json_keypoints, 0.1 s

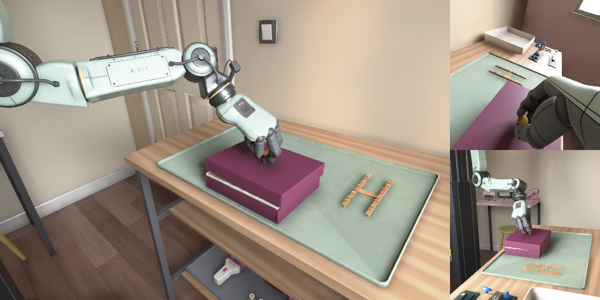R 574 -137 108, 28 15 -95, 28 -96 -7, 14, tips 20 39 148, 31 72 150, 7 71 150, -13 52 67. Camera 206 -623 422, 42 79 -45, 86 -50 -7
{"arm": {"points": [540.6, -155.8, 221.6, 569.3, -121.1, 109.1, 578.7, -153.4, 106.6], "thumb": [19.6, 38.6, 148.4], "index": [30.8, 72.2, 150.0], "middle": [7.4, 70.7, 149.5], "ring": [-13.4, 51.5, 67.4]}}

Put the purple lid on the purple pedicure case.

{"arm": {"points": [536.0, -152.7, 221.5, 566.7, -124.7, 108.5, 572.4, -144.0, 107.1], "thumb": [21.1, 56.7, 142.4], "index": [29.0, 62.7, 146.7], "middle": [7.6, 62.0, 145.6], "ring": [-13.3, 50.7, 68.0]}}
